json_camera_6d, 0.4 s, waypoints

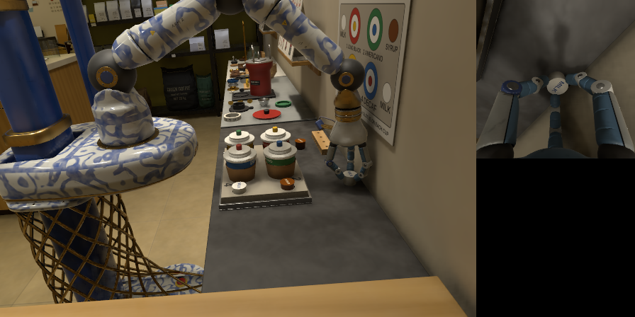R 287 36 841, 16 89 42, 98 -19 3, 32, tips 0 -21 146, 23 13 147, -22 12 146. Base. Camera 453, -9 -90 -43
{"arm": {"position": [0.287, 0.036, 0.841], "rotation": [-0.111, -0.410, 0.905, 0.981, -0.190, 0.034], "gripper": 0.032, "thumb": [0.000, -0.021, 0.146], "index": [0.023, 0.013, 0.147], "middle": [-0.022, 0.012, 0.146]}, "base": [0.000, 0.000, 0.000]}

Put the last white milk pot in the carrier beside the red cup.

{"arm": {"position": [0.285, 0.029, 0.840], "rotation": [-0.111, -0.410, 0.905, 0.981, -0.190, 0.034], "gripper": 0.015, "thumb": [0.000, -0.011, 0.142], "index": [0.007, 0.004, 0.140], "middle": [-0.005, 0.004, 0.139]}, "base": [0.000, 0.000, 0.000]}
